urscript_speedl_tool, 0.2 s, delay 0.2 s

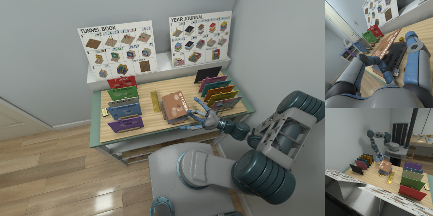R 154 643 369, -86 16 48, 21 98 6, 0, tips 0 -7 156, 97 0 156, 0 8 157, -97 0 156. Base. Head -10 58. Camera 739, 0 85 53, 100 0 0

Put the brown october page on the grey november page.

speedl(in_tool([0.000, 0.009, 0.001, -0.01, 0.02, 0.00]), a=5)
rq_move(255)
set_thumb([0.000, -0.035, 0.028])
set_index([-0.004, 0.000, 0.005])
set_middle([0.000, 0.047, 0.047])
set_ring([0.000, 0.000, 0.000])
set_base([0.000, 0.000, 0.00])
set_head([0.00, 0.00])
